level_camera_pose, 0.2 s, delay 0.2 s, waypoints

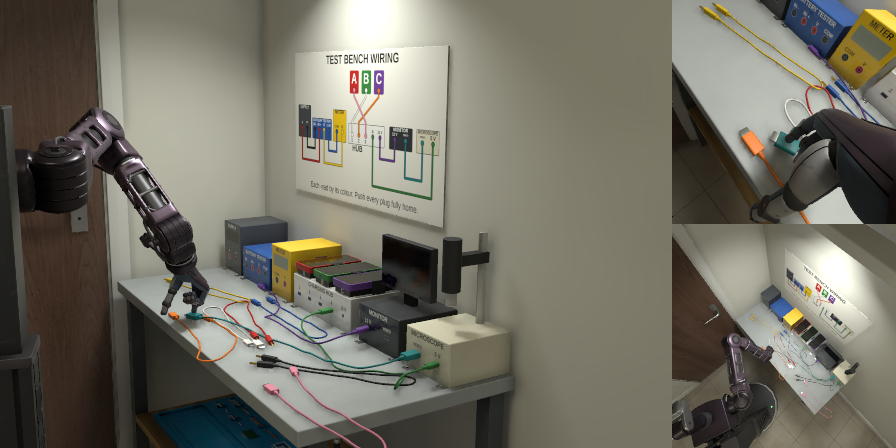R -333 492 1588, -32 95 -1, 58 20 79, 50, tips 13 -3 105, 13 83 105, 5 36 63, -8 34 55, -18 33 50. Base. Camera 523, 0 19 98, 100 0 0
R417623647468595499558520579050t500500500i500500500m500500500r500500500l500500500 B500500500

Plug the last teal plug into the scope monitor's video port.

R415622646468595499558521579040t500507494i500490491m500500499r500500499l501500499
